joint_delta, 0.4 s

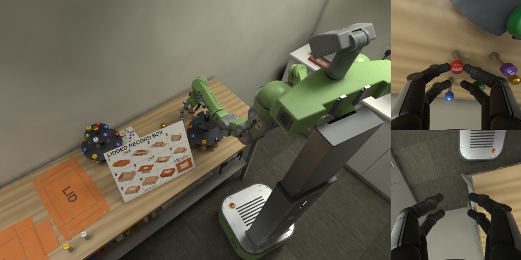R joints 13 -35 62 91 105 165 2, 373 -265 147, 0 0 -100, 0 100 0, 46, tips 18 -31 146, 18 31 147, -18 31 147, -18 -31 147. L joints 3 19 21 62 142 109 71, 628 241 70, 20 7 -98, -33 94 0, 22, tips 18 21 145, 18 -17 144, -18 -17 144, -18 17 144. Torso joints 772. Base. Camera -383 772 1324, 54 -30 -79, -44 -90 4

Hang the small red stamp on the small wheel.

R500500500500500500500501t500500500i500500500m500500500r500500500 L500500500501501498501515t501505503i500490503m500492502r500508502 B500500500
